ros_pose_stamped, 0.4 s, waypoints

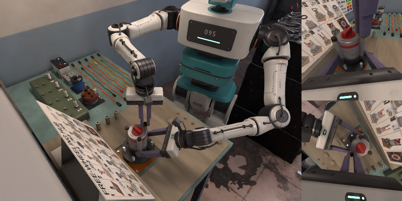R 521 -86 987, 0 0 -100, 54 -84 0, 14. L 559 -74 890, 24 -83 -50, -96 -27 0, 95. Base. Camera 964 210 1602, -62 -38 -68, -53 85 1
right_pose: {position: {x: 0.5215, y: -0.0861, z: 0.9874}, orientation: {x: -0.960, y: -0.279, z: 0.000, w: 0.001}}
right_gripper: {position: 0.0139}
left_pose: {position: {x: 0.5587, y: -0.0742, z: 0.8896}, orientation: {x: 0.692, y: -0.522, z: 0.397, w: 0.300}}
left_gripper: {position: 0.0951}
base: {forward: 0.0000, left: 0.0000, turn_left: 0.000}

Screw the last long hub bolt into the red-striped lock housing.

right_pose: {position: {x: 0.5224, y: -0.0858, z: 0.9834}, orientation: {x: -0.994, y: 0.111, z: -0.001, w: 0.001}}
right_gripper: {position: 0.0067}
left_pose: {position: {x: 0.5587, y: -0.0742, z: 0.8876}, orientation: {x: 0.693, y: -0.522, z: 0.397, w: 0.300}}
left_gripper: {position: 0.0857}
